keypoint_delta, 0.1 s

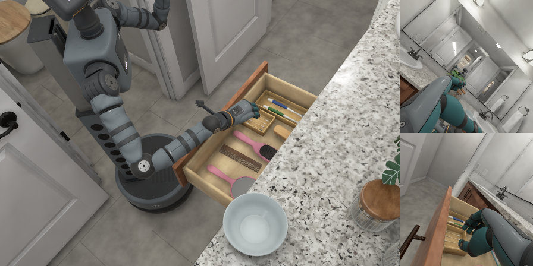R 33 1046 725, 25 92 30, 76 -38 53, 22, tips 15 29 125, 21 65 125, 4 65 125, -12 66 122, -28 68 109. L -152 633 950, -11 -4 -99, -96 28 10, 96, tips 15 12 123, 21 -106 124, 4 -106 125, -13 -107 122, -28 -104 102. Camera 1158, -11 84 53, 99 14 0

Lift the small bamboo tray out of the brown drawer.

R517513496486501499479503509t500500500i500500500m500500500r500501500l500500500 L500500500500500500500500500
